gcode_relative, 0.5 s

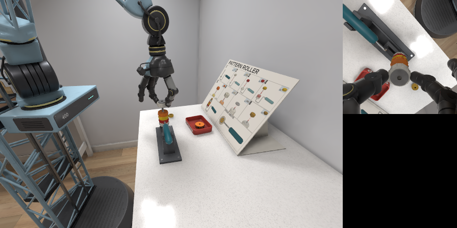R 568 -1 162, 0 0 -100, -81 59 0, 38, tips 0 -33 175, 30 94 176, 0 29 178, -30 94 176. Base. Camera 649 -580 404, -7 88 -47, 100 5 -6

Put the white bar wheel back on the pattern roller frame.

G91 G1 X-0.2 Y0.1 Z-12.4 A0.0 B0.0 C0.0 S23.2
